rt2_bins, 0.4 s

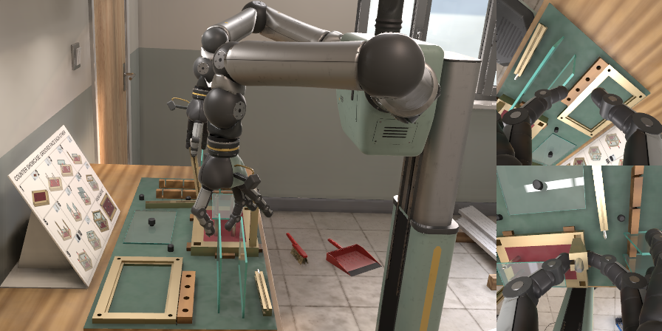R 526 -144 206, 12 12 -99, -2 -99 -12, 12, tips 0 -16 145, 23 78 145, 0 13 147, -23 87 142. L 457 386 218, 0 -1 -100, 82 57 0, 26, tips 0 23 145, 23 -102 129, 0 -21 146, -23 -99 132. Base. Camera 479 1323 656, -7 -95 -32, -100 6 5

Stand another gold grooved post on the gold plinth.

0 126 132 118 130 127 129 255 128 128 128 128 128 128 128 128 128 128 128 128 128 128 128 128 128 128 203 128 128 128 128 128 128 128 128 128 128 128 128 128 128 128
